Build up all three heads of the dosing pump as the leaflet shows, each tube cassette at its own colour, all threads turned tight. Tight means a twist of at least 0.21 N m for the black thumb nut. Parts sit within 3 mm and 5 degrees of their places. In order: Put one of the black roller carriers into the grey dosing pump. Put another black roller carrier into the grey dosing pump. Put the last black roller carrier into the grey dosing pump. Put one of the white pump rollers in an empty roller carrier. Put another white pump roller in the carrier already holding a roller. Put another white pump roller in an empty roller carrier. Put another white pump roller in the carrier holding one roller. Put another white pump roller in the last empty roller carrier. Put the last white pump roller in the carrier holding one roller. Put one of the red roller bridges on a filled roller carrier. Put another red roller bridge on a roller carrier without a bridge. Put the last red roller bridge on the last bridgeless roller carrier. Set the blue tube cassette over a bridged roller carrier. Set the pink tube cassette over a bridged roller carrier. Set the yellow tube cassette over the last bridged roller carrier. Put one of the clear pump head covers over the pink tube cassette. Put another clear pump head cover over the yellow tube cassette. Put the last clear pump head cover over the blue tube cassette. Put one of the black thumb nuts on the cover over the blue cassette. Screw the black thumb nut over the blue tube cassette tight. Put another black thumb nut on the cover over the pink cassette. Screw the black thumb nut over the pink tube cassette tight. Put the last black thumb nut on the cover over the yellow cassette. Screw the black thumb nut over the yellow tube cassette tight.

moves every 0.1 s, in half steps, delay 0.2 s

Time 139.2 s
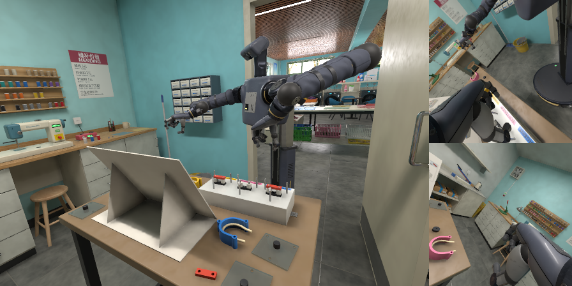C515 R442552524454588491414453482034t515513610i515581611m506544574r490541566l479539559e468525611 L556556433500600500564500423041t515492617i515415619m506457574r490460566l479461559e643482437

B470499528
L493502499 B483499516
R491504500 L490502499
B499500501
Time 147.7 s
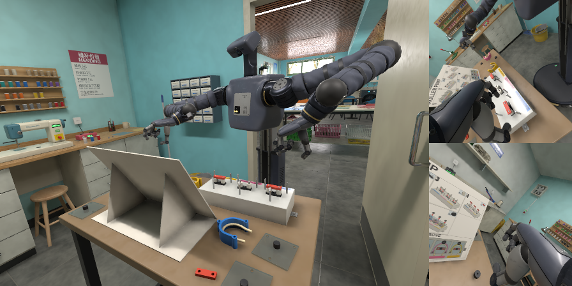C515 R427552466457588480420453462034t515513610i515580611m506544574r490541566l479539559e430525557 L558556404500600500581500441041t515492617i515415619m506457574r490460566l479461559e638482425

R500466500t500505499i500499499 L434488475506472511500
R500480500t499498499i500497499m500500499r500500499l500500499 L423492471507468512500
Rm500500501r500499500l501500500 L417494470506466515500
Rt500500499 L415496473506464515500
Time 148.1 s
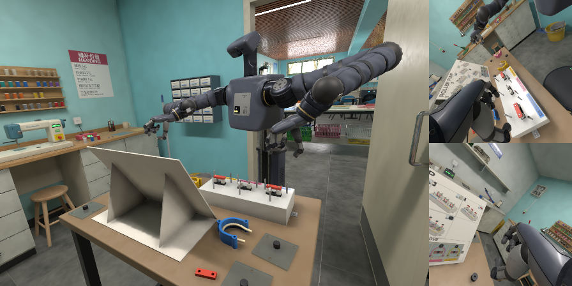C515 R426545466457588480420453462019t517524607i517571608m506544574r490541566l479539559e429522557 L544552399493600504591508459041t515492617i515415619m506457574r490460566l479461559e635486419

R500502500t501503500m500500501r500500501l500500501 L413496479504464516500
Rt501504500 L413494486502466517500
Rt500501500i500498500m500500499 L414496492500466516500
Rt500502500i500500501 L419496501499466514500
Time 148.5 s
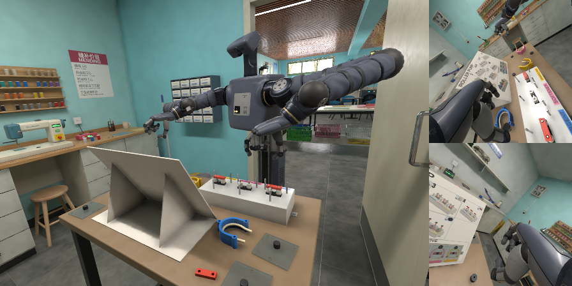C515 R426546466458588480420453462016t517524606i517568607m506544575r490540566l479539560e429523557 L525551394481598504597520484041t515492617i515415619m506457574r490460566l479461559e630492412

Ri500498500r500500499l500500499 L422496508499468514500e466516471
Ri500501500r500500499l501500500 L429496516499472514500e469530472
Rr500499500 L436498524500476512500e469560472
Ri500501500r500500501 L442496523498478513500
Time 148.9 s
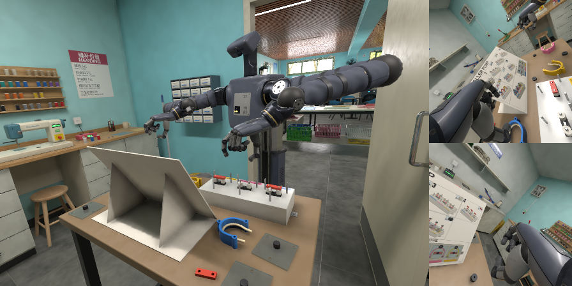C515 R426546466457588480420453462014t517526606i517567608m506544574r490540566l478539560e429523557 L510551395472596499596528504041t515492617i515415619m506457574r490460566l479461559e623497405

L437498523498474513500
L424494528496468514500
L420498532494464515500
L422502533494466515500
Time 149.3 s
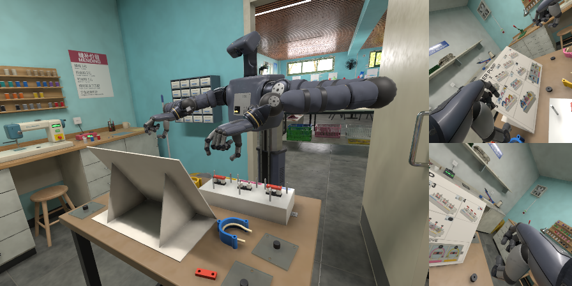C515 R427545466457588480420453462014t517527606i517568608m506544574r490540567l479539560e429523557 L494550400464593491590537523041t515492617i515415619m506457574r490460566l479461559e612525400

L437506530495472512500
L458512523495480507500
L480512513496490505500
hold
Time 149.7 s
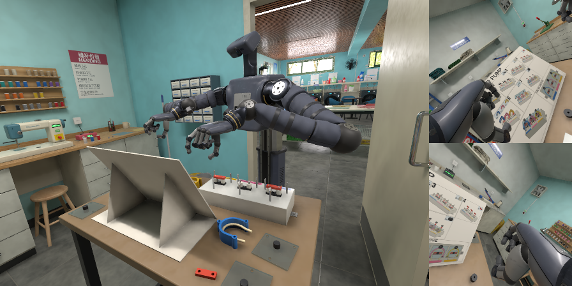C515 R426546466458588480420453462014t517527606i517568608m506544574r490540567l479539560e429523557 L480551406459589480580545540041t515492617i515415619m506457574r490460566l479461559e592549402

L500502500
hold
hold
hold
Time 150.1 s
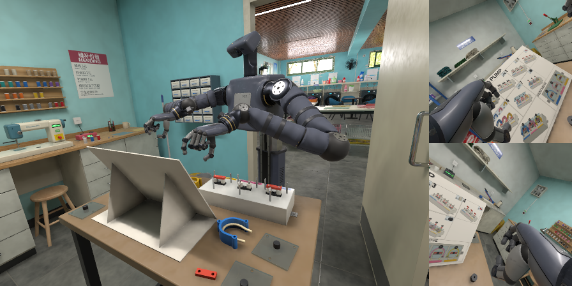C515 R426546466457588480420453462014t517527606i517568608m506544574r490540567l479539560e429523557 L479552406458588479579547541041t515492617i515415619m506457574r490460566l479461559e590550403

hold
L502502499
hold
hold
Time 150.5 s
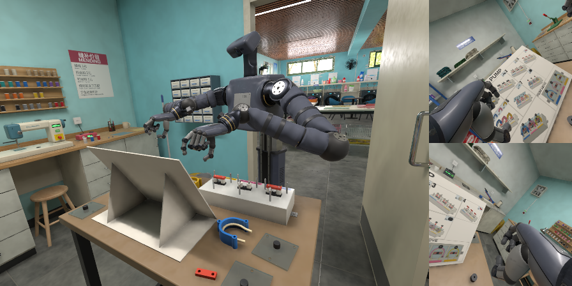C515 R426546466458588480420453462014t517527606i517568608m506544574r490540567l479539560e429523557 L479552406458588479579547540041t515492617i515415619m506457574r490460566l479461559e591550403

hold
B500500503
B500500510
B500500520
L502500499500498500500 B500500531
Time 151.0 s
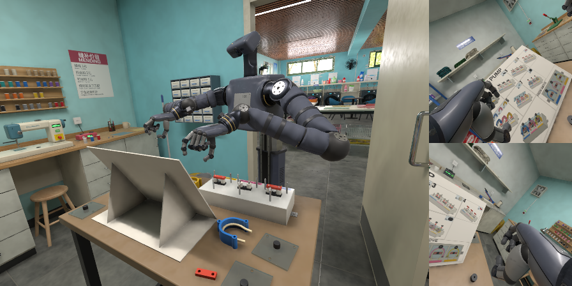C515 R427546465458588480420453462014t517527606i517568608m506544574r490540567l479539560e429523555 L480552406459588479579547541041t515492617i515415619m506457574r490460566l479461559e592550403

L504500498 B500500541
R503500496 B500500550
B500500557
B500500564
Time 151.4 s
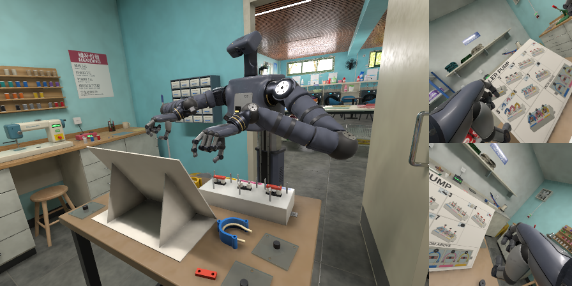C515 R433546453460588476425453454014t517527606i517568608m506544574r490540567l479539560e427523540 L493552398461589474574547549041t515492617i515415619m506457574r490460566l479461559e606551408

L503500501 B500500570
B500500575
B500500578
R503498501 L502498499 B500500580
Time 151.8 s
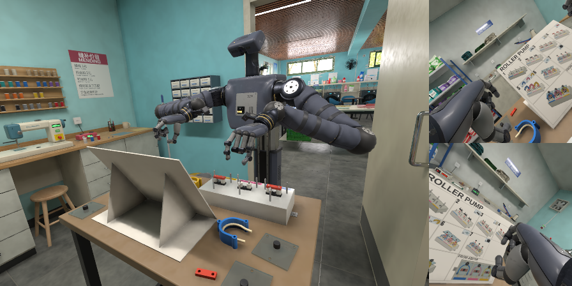C515 R451546429465588468435453440014t517527606i517568608m506544574r490540567l479539560e427523513 L520552388467589467563546563041t515492617i515415619m506457574r490460566l479461559e630550421

B500500581
B500500581
R500500500 L501500502 B500500579
B500500576
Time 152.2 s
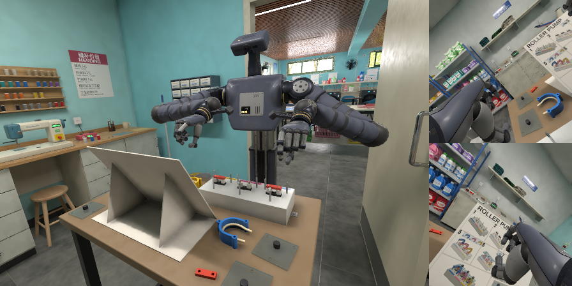C515 R478546407474588461451453426014t517527606i517568608m506544574r490540567l479539560e435523482 L554552383476589460546546576041t515492617i515415619m506457574r490460566l479461559e653550441

B500500572
L498500501 B500500566
B500500559
B500500551
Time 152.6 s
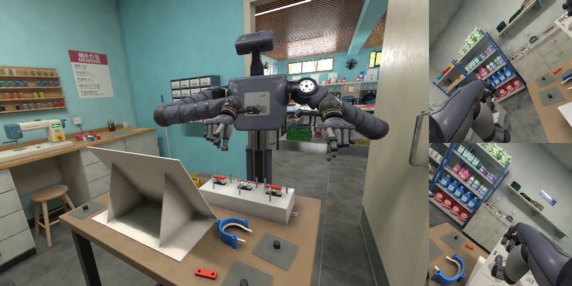C515 R507546392483588456469453417014t517527606i517568608m506544574r490540567l479539560e447523457 L587552386485589456528547584041t515492617i515415619m506457574r490460566l479461559e670550464

R496500502 B500500543
L497500499 B500500534
B500500524
L497498499 B500500514
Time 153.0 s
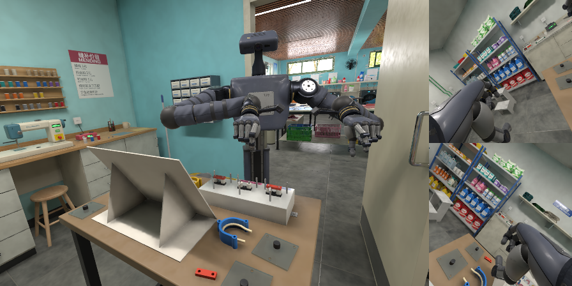C515 R527546386490588454481453414014t517527606i517568608m506544574r490540567l479539560e458523443 L607552392492588454515547587041t515492617i515415619m506457574r490460566l479461559e677550480

R496500500 L496498500
hold
hold
hold
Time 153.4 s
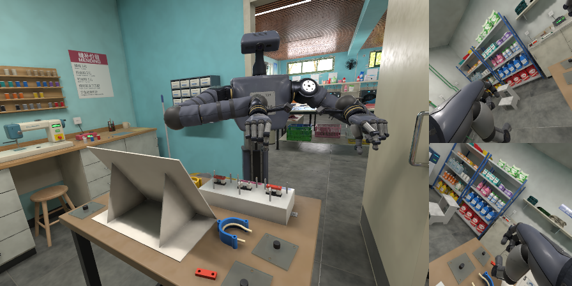C515 R532546385491588454484453413014t517527606i517568608m506544574r490540567l479539560e460523441 L611552394493589454512547588041t515492617i515415619m506457574r490460566l479461559e678551482

hold
hold
R500508500e500508500 L500508500e500508500
R500522500e500522500 L500522500e500522500
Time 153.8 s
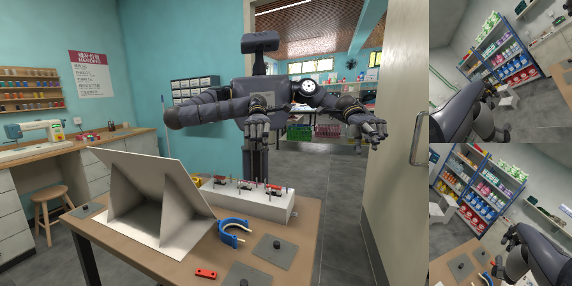C515 R531546386491588454484453413014t517527606i517568608m506544574r490540567l479539560e459523441 L611552394493589454512547588041t515492617i515415619m506457574r490460566l479461559e678551482

R500538500e500538500 L500538500e501538502
R500548500e500546500 L500548500e499544503
R500552500e499548503 L500552500e500546504
R500546500e498544501 L500548500e499544503
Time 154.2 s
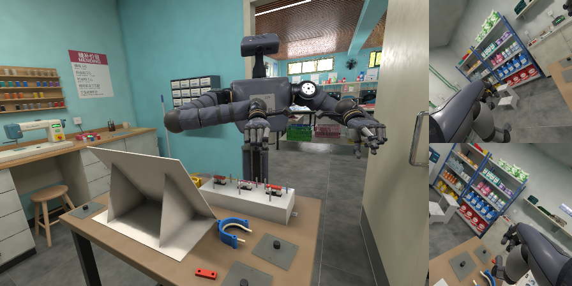C515 R531553386491588454484453413014t517527606i517568608m506544574r490540567l479539560e459530441 L611559394493589454512546588041t515492617i515415619m506457574r490460566l479461559e678558483

R498536501e500538500 L498536501e501540497
R500520500e501528497 L498520501e501530493
R500506500 L500506500
hold
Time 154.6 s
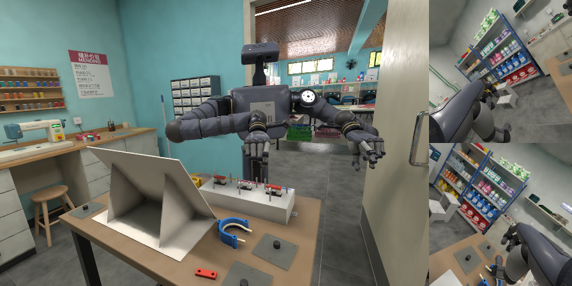C515 R531561386491588454484453413014t517527606i517568608m506544574r490540567l479539560e459538441 L611568394493589454512547588041t515492617i515415619m506457574r490460566l479461559e678566482

hold
hold
hold
R480504484509502504500
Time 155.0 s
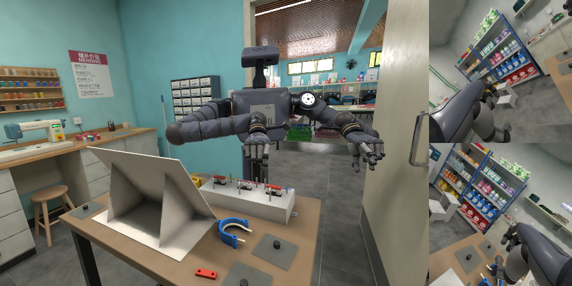C515 R531561386491588454484453413014t517527606i517568608m506544574r490540567l479539560e459538441 L611567394493588454512547588041t515492617i515415619m506457574r490460566l479461559e678566482

R459506466518506508500
R448516451526508513500
R447530445531508515500
R447538440534510516500
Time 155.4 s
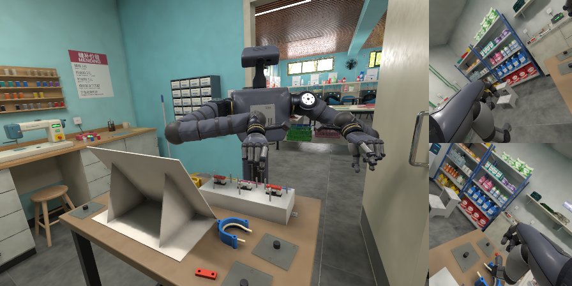C515 R524563380485592465483463409014t517527606i517568608m506544574r490540567l479539560e458537441 L611567394493588454512547588041t515492617i515415619m506457574r490460566l479461559e678566482

R448538437534512516500e521484484
R448540437534512516500
R445540437534514516500
R445542437530514513500
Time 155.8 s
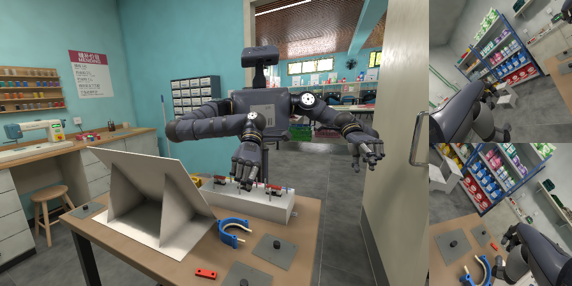C515 R512572367472596491479485404014t517527606i517568608m506544574r490540567l479539560e462534439 L611568394493589454512546588041t515492617i515415619m506457574r490460566l479461559e678567482

R442544436525512512500
R437548434513506507500
R434552433
R439552442498500501500
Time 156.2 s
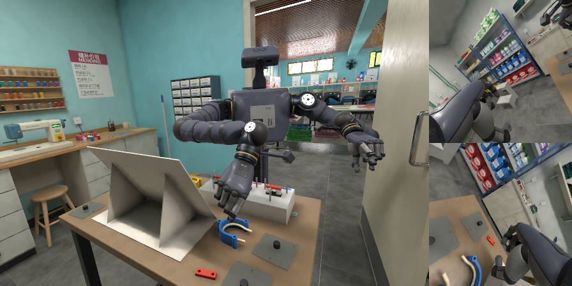C515 R501580356465593511471501404014t517527606i517568608m506544574r490540567l479539560e471535434 L611567394493589454512547588041t515492617i515415619m506457574r490460566l479461559e678567482

R451550452
R468542467
R483534482
R493518492
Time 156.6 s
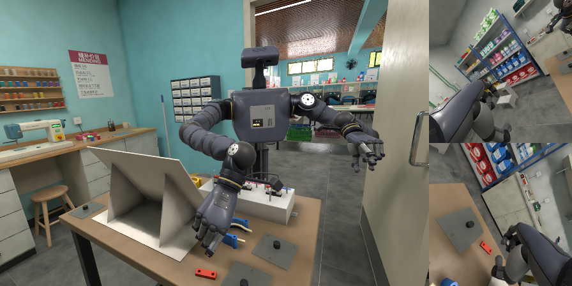C515 R488592344464593512471501404014t517527606i517568608m506544574r490540567l479539560e476539433 L611568394493589454512547588041t515492617i515415619m506457574r490460566l479461559e678567482

hold
hold
hold
hold
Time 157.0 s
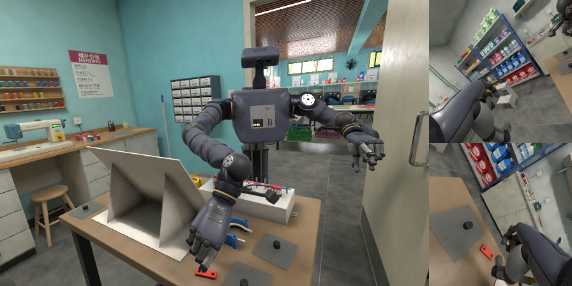C515 R487594343464593511471500404014t517527606i517568608m506544574r490540567l479539560e476540433 L611567394493589454512547588041t515492617i515415619m506457574r490460566l479461559e678567482

hold
R502502499
hold
hold
hold
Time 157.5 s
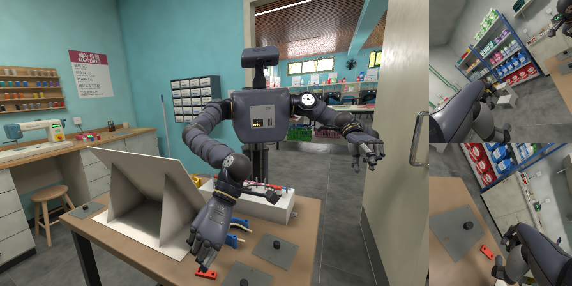C515 R488594343464593511471500404014t517527606i517568608m506544574r490540567l479539560e477540433 L611568394493589454512547588041t515492617i515415619m506457574r490460566l479461559e678567482

R501520502e504504500
R501542502500502500500e512512500
R501552502
R500546500
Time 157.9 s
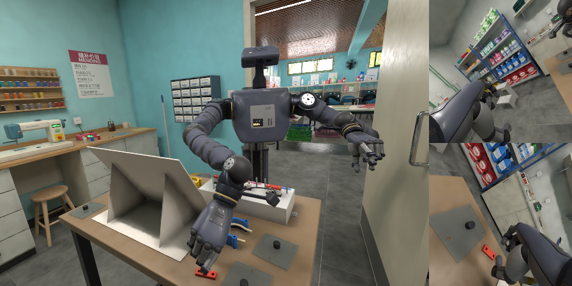C515 R488598343464593511471500404014t517527606i517568608m506544574r490540567l479539560e478541433 L611567394493588454512547588041t515492617i515415619m506457574r490460566l479461559e678566482

R500534500
R500520500
R501508502
hold
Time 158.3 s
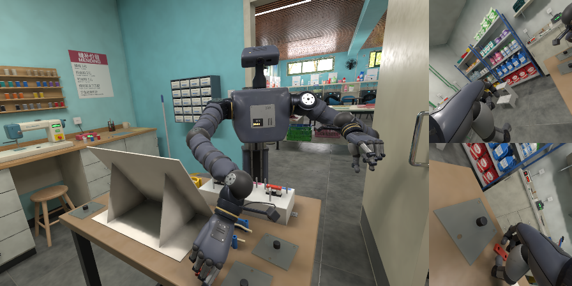C515 R488606343464593511470500405014t517527606i517568608m506544574r490540567l479539560e480545434 L611568394493589454512546588041t515492617i515415619m506457574r490460566l479461559e678566482

R500502500
Rt500504500i500496500
Rt501505500i501495500
hold
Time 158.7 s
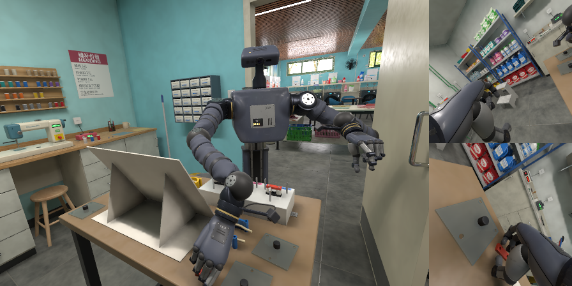C515 R488606343464593511470500405013t517527606i517567607m506544574r490540567l479539560e481545434 L611567394493589454512547588041t515492617i515415619m506457574r490460566l479461559e678566482

Ri500495500
Ri500496501
Rt500501500i500496501
Rt500503500i500498500
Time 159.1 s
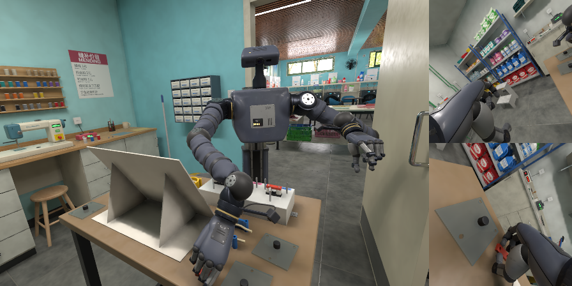C515 R488606343464593511470500405006t518531606i518561608m506543574r490540567l479539560e481545434 L611568394493589454512547588041t515492617i515415619m506457574r490460566l479461559e678566482

Rt500500499i500499499r500500499l500500499
Rt500502498i501497498m500500498r500500497l500500498
Rt500504497i501494497m500500497l500500497
R498498501t500503499i500497499m500500497r500500497
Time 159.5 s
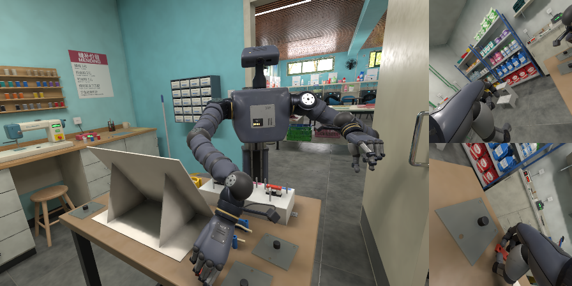C515 R488606343464593511470500405005t518532606i518560607m506544573r490540565l479539559e481545434 L611568394493589454512547588041t515492617i515415619m506457574r490460566l479461559e678566482

R498488501i500496499m500500497r500500497l501500497
R501474502t500501500i500497500m500500497r500500497
R507456512500502500500m500500497r500500497l500501498
R512442526500504500500m500500497r500501498
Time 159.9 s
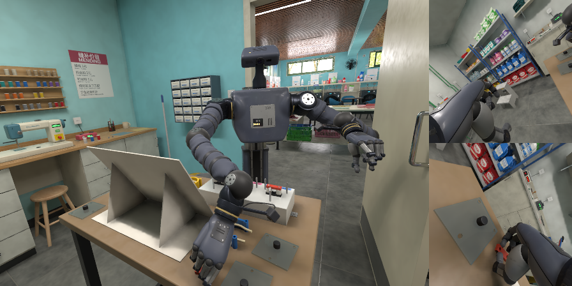C515 R488603343464593511470500405004t518533606i518560608m506544569r490540561l479539555e479544434 L611568394493589454512546588041t515492617i515415619m506457574r490460566l479461559e678566482

R520436549500504500500t500502499i501497498l500501499
R532438571500506500500i501496498m500501499r500501499l500501499e447474515
R538446586500506500500t500503498i501496497m500501498r500501498l500501498e451476515
R542454593503506501500i501495497
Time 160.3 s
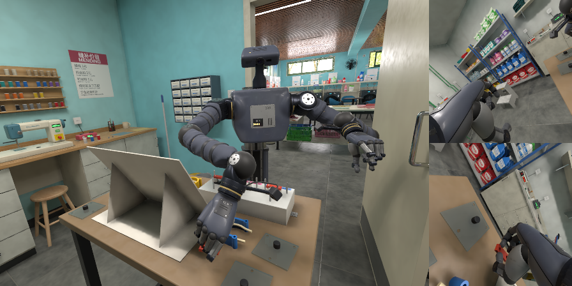C515 R493590355465593512467499406004t518532606i518560608m507544566r490541560l479541554e470539436 L611567394493589454512547588041t515492617i515415619m506457574r490460566l479461559e678566482

R544464597503506501500t501504498m500500497r500501498l500501498
R545468596502506499500t500505498i501494497m500500498r499501498
R545472599502508499500
R545472599503508501500t500506497i501493497r499501499l500500499e499486498
